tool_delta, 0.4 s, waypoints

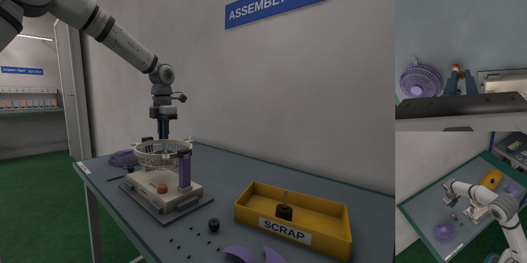R -124 163 694, 0 100 0, 69 0 -73, 15. Base. Camera 275, 0 19 98, 100 -1 0

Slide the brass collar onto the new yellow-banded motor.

R446581435500500500495
